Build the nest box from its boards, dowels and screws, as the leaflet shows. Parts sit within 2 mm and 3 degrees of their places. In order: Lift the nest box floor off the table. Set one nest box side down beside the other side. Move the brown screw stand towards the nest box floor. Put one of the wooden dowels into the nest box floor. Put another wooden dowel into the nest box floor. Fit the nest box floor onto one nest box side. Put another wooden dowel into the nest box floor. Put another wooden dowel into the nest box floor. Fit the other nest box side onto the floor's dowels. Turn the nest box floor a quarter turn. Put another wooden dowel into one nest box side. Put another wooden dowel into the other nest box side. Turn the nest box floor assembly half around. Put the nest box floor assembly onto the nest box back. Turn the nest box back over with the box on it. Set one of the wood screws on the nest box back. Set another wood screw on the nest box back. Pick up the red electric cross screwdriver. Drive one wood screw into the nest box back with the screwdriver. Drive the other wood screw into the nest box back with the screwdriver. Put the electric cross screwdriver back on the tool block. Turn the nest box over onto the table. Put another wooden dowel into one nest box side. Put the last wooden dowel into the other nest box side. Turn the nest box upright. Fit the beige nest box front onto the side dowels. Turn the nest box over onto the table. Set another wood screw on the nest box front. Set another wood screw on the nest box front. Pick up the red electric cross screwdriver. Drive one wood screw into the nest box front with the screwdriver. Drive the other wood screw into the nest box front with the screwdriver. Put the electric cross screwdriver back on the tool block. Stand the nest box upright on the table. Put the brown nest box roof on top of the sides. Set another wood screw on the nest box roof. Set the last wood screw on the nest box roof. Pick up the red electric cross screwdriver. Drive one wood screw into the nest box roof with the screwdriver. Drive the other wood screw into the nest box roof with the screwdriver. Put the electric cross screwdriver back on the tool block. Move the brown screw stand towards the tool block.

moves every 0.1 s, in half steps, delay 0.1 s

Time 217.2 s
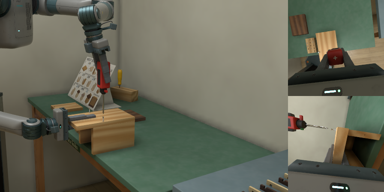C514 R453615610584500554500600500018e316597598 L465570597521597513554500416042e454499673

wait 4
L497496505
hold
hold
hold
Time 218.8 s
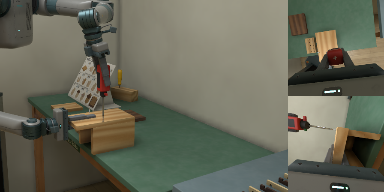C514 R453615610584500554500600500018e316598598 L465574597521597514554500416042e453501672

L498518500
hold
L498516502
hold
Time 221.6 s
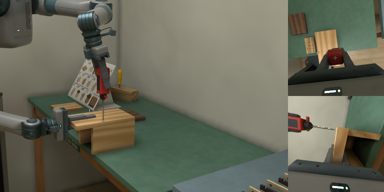C514 R453615610585500553500600500018e316597598 L465576597522597515555500416042e453502671

L500528502
L500528502
L498530502
hold
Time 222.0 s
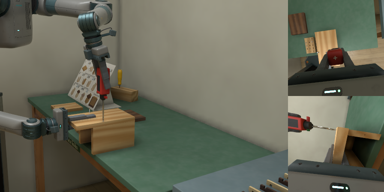C514 R453615610585500553500600500018e316597598 L465577597521597515555501416042e453502671

hold
L500530502
hold
hold
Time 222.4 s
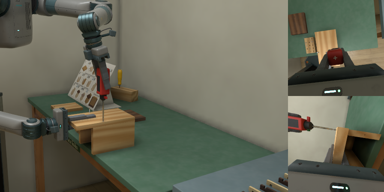C514 R453615610585500553500600500018e316597598 L465577597521597515555501416042e453503671

hold
L499528504
hold
hold
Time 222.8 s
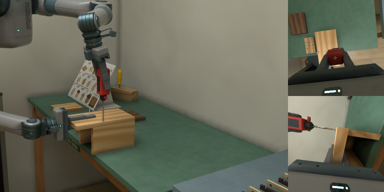C514 R453615610585500553500600500018e316597598 L465577597521597515555501416042e453503671

hold
hold
hold
L500526502
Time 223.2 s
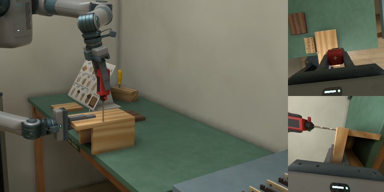C514 R453615610585500553500600500018e316597598 L465578597521597515555501416042e453503671

hold
L498526502
L498526502
hold
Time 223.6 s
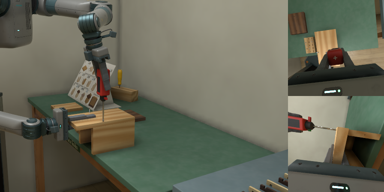C514 R453615610585500553500600500018e316597598 L465578597521597515555501416042e453503671

hold
L498526502
hold
L498526502
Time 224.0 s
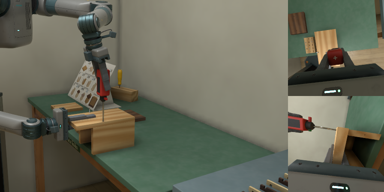C514 R453615610585500553500600500018e316597598 L465578597521597515555501417042e453503671

hold
L500526502
hold
L498526502
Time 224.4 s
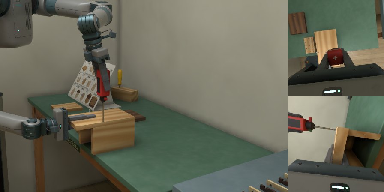C514 R453615610585500553500600500018e316597598 L465579597521597515555501417042e452504671

L498526502
L498526502
hold
L498526502
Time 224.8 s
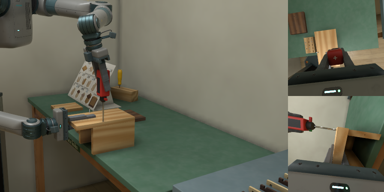C514 R453615610585500553500600500018e316597598 L465579597521597515555501417042e452504671

hold
L498526502
hold
L500526502
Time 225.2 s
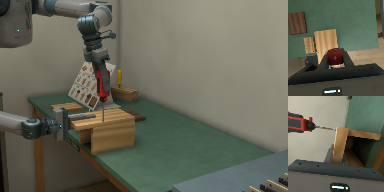C514 R453615610585500553500600500018e316597598 L465579597521597515555501417042e452504671

hold
hold
L498526502
L498526502
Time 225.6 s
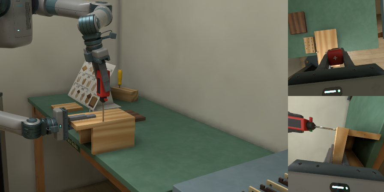C514 R453615610585499552500600500018e316597599 L465579597521597515555501417042e452504671

hold
hold
hold
hold
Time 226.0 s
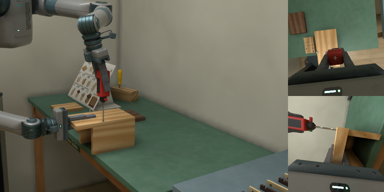C514 R453615610585500553500600500018e316597599 L465579597521597515555501417042e452504671

hold
hold
hold
hold
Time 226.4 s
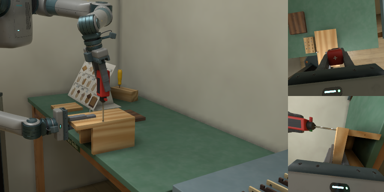C514 R453615610585500553500600500018e316597599 L465579597521597515555501416042e452504671

hold
L498500502
L498474502
L498448502
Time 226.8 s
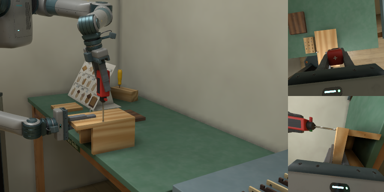C514 R453615610585500553500600500018e316597598 L465579597522597514554500416042e453504672

L495422507
L480412531
L462412560e525446550
L443430595
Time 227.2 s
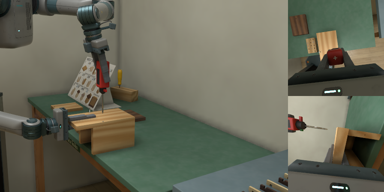C514 R453615610584500554500600500018e316597598 L463567600522597513553500415042e455497676

Re507502503 L428452618e535454593
L421484632e532462599
L422512628e526478590
Re508500507 L438538600e517506566
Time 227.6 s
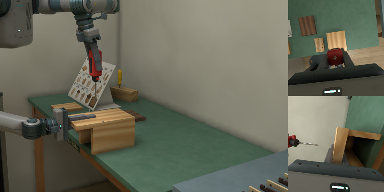C514 R453615610584500554500600500018e316597598 L452562619523597513553499415042e461490691

L459554564e511526539
L476546532
hold
hold
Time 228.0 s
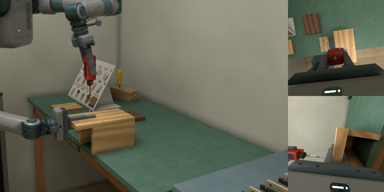C514 R453615610584500554500600500018e316597598 L447570627522597514553500415042e462494696

hold
hold
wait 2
L498506502
L498514500
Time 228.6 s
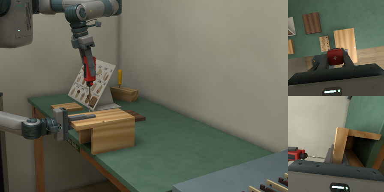C514 R453615610584500554500600500018e316597598 L447570627522597514554500416042e462494696

L498520500
L498518500
L498516500
L498514500
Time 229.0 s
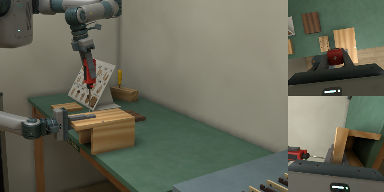C514 R453615610584500554500600500018e316597598 L447573627522597514554500416042e462496696

L498518502
L498520502
L497522503
hold
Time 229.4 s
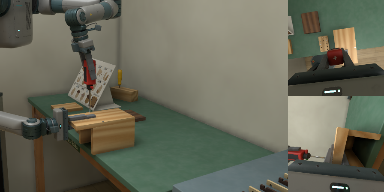C514 R453615610585500553500600500018e316597598 L447574626522597514554500416042e462497696

R498496502
L499522504
hold
hold
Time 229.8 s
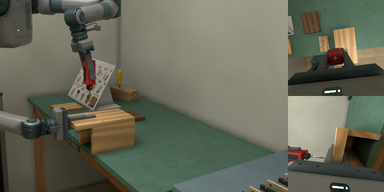C514 R453615610585500553500600500018e316597598 L447574626522597514554500416042e462497696

hold
hold
L498522502
L498524502
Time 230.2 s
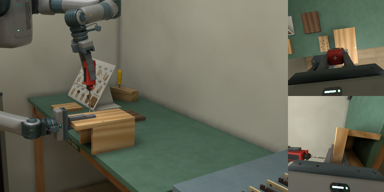C514 R453615610585500553500600500018e316597598 L447574627522597514554500416042e462497696

L498526502
hold
hold
hold
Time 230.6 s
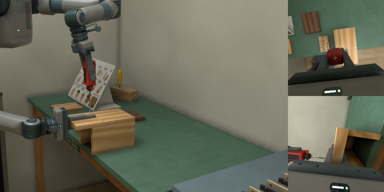C514 R453615610585500553500600500018e316597598 L447575627522597514554500416042e462498695

L498524502
L498524502
L498524502
L497524503
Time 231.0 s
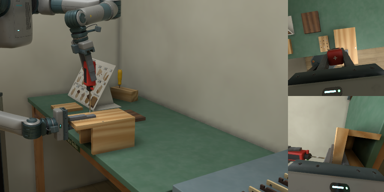C514 R453615610585500553500600500018e316597599 L447575627522597514554500416042e462498695

L497524503
L497524503
hold
L498524502
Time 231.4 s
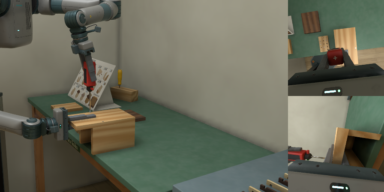C514 R453615610585500553500600500018e316597599 L447576627522596514554500416042e461498695

hold
L497524503
L497524503
L497524503
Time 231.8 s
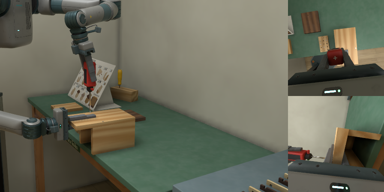C514 R453615610585500552500600500018e316597599 L447576627522596514554500416042e461499695

hold
L497524503
hold
L496524501
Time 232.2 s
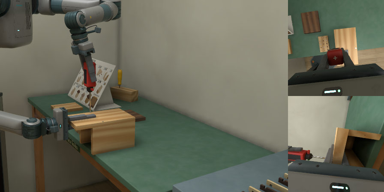C514 R453615610585500552500600500018e316597599 L447576627522596514555500416042e461499695

L497524503
hold
L497524503
hold
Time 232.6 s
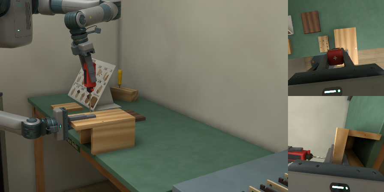C514 R453615610585500552500600500018e316597599 L447577627522596514555500416042e461499695

L497524503
hold
L496524501
hold
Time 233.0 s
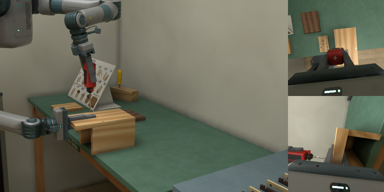C514 R453615610585500552500600500018e316597599 L447577627522596514555500416042e461499695

L496524501
L497524503
L497524503
L497524503
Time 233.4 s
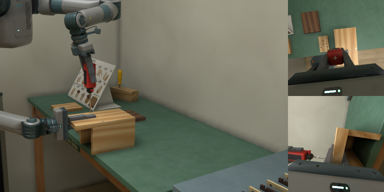C514 R453615610585500552500600500018e316597599 L447577627522596515555500416042e461499695

hold
hold
hold
hold
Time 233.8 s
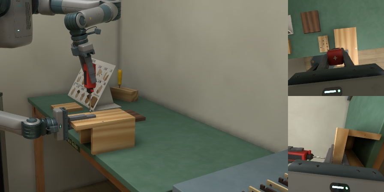C514 R453615610585500552500600500018e316597599 L447578627522596514555500416042e461500695

hold
hold
hold
L497522503
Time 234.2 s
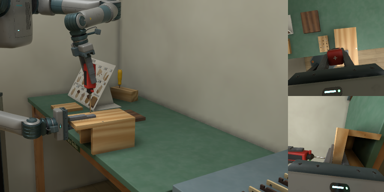C514 R453615610585500552500600500018e316597599 L447578627522596514555500416042e461500695

L496524501
hold
L496526501
hold
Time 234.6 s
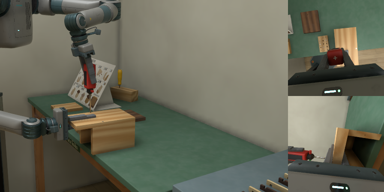C514 R453615610585500552500600500018e316597599 L447578627522596515555500417042e461500695

hold
hold
L497526503
hold
